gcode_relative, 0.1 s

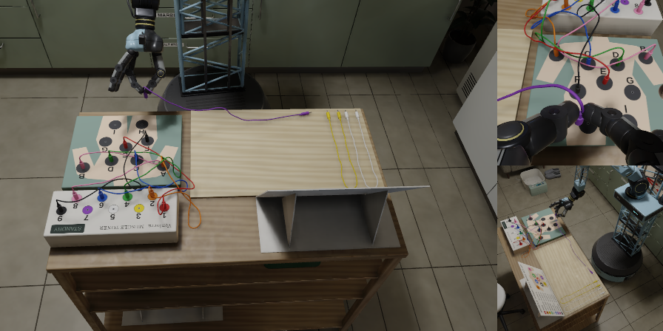R 611 -312 977, 68 -14 -72, -16 -99 3, 1, tips 0 -13 175, 30 94 176, 0 11 178, -30 97 176. Base. Camera 1691 -246 1970, -58 16 -80, 19 98 6

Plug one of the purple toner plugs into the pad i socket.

G91 G1 X1.3 Y-20.4 Z-3.0 A0.0 B-0.7 C0.0 S0.0
